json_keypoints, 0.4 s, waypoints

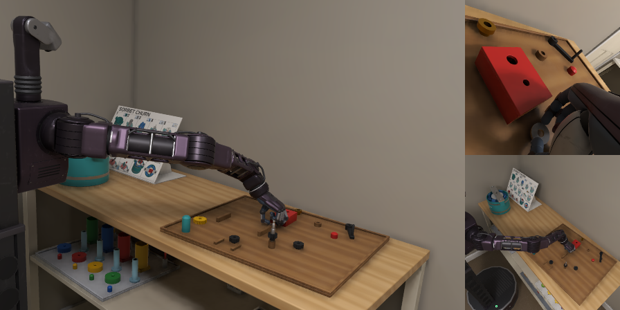R 567 -500 13, 0 0 -100, 36 -93 0, 10, tips 15 23 91, 15 54 91, 5 36 58, -8 34 52, -18 33 47. Base. Camera -667 -1067 547, 84 50 -22, 53 -85 7
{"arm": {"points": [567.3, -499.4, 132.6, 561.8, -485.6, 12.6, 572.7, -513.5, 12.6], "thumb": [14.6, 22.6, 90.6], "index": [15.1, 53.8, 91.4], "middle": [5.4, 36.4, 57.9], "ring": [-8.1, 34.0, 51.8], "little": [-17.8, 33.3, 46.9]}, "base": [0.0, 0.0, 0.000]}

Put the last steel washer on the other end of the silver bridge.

{"arm": {"points": [566.8, -500.2, 142.6, 563.1, -491.1, 22.6, 570.4, -509.7, 22.6], "thumb": [14.9, 25.7, 89.2], "index": [15.1, 48.9, 89.4], "middle": [5.4, 36.4, 55.0], "ring": [-8.1, 33.9, 49.2], "little": [-17.8, 33.3, 44.4]}, "base": [0.0, 0.2, 0.000]}
